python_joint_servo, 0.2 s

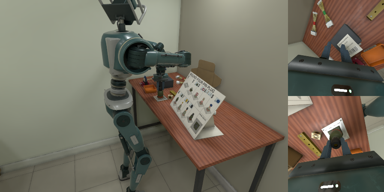R joints 80 -9 -109 86 -99 72 -160, 323 121 89, 0 -1 -100, -98 20 0, 29. L joints 78 70 -91 115 -121 69 -13, 470 337 181, 38 10 -92, -82 -41 -39, 30. Torso joints 479. Base. Camera -174 -1050 674, 26 85 -46, 95 -31 -3
right.servo_j([1.392, -0.160, -1.910, 1.507, -1.735, 1.262, -2.785])
right.gripper.move(0.029)
left.servo_j([1.355, 1.226, -1.594, 2.010, -2.112, 1.210, -0.221])
left.gripper.move(0.030)
torso.move(0.479)
base.move(0.000, 0.000, 0.000)

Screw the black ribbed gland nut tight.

right.servo_j([1.362, -0.150, -1.878, 1.506, -1.764, 1.295, -2.392])
right.gripper.move(0.020)
left.servo_j([1.356, 1.226, -1.594, 2.011, -2.111, 1.211, -0.221])
